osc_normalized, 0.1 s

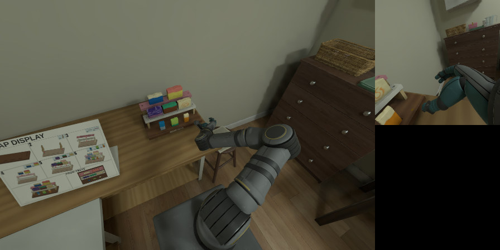R 525 -216 88, 88 -1 -48, -1 -100 1, 61, tips 13 3 105, 20 76 105, 5 76 106. Base. Camera 11 125 735, 61 -28 -74, -41 -91 0

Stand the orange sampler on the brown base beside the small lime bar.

done
